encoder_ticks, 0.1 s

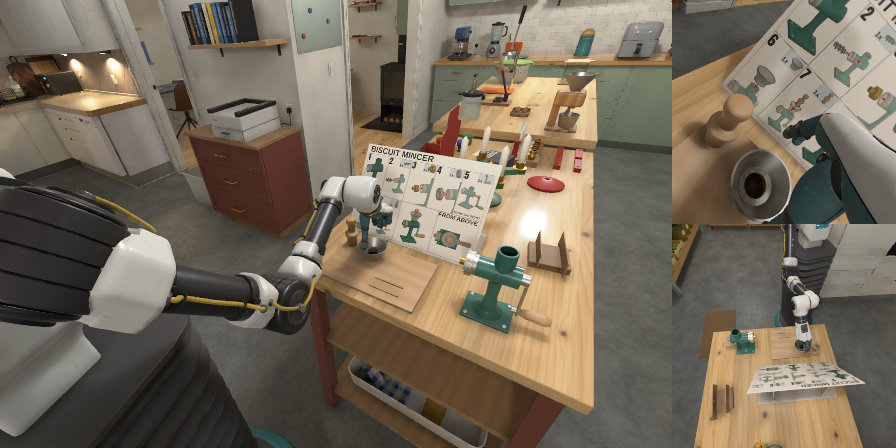R joints 32 12 78 9 -72 2, 605 -328 960, 0 0 -100, 100 -9 0, 96, tips 15 -12 123, 24 106 124, 6 106 125, -10 40 66, -21 39 60. Torso joints 448. Base. Camera -95 -500 1492, 77 31 -56, 32 -94 -8
2411,2184,2930,2153,1224,2075,96,15,-12,123,24,106,124,6,106,125,-10,40,66,-21,39,60,448,0,0,2048

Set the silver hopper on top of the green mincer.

2411,2180,2919,2146,1232,2072,96,15,-12,123,23,105,124,6,107,126,-10,40,66,-21,39,59,448,0,0,2048
